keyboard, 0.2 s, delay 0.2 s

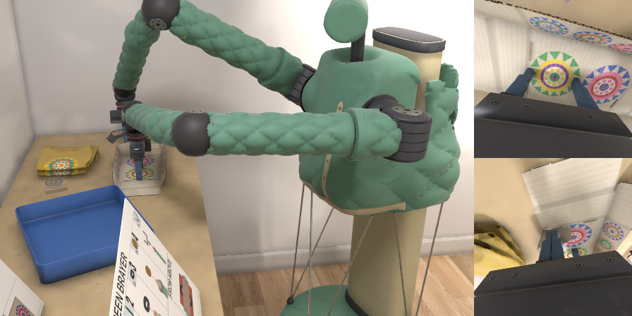R -405 777 1874, 4 94 -34, 99 1 13, 0. L -335 812 1704, 0 100 0, -13 0 99, 77. Base. Camera 825, 0 41 91, 100 0 0

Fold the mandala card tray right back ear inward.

R> a12 f6 s16 z5
